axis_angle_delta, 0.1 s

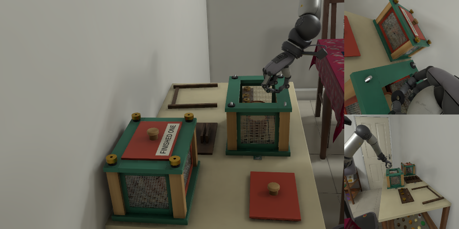R 478 -8 179, 0 0 -100, 99 15 0, 8, tips 14 24 90, 15 53 91, 6 37 56, -8 35 50. Base. Camera 826 1042 661, -3 -90 -44, -99 8 -9

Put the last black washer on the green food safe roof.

position: -0.9 4.5 -0.1; rotation: 0.06 0.06 -1.00 3.5; gripper: 0.5; thumb: 0.0 0.2 -0.1; index: 0.0 -0.3 -0.1; middle: 0.0 -0.1 0.0; ring: 0.0 0.0 0.0
base: 0.0 0.0 0.0
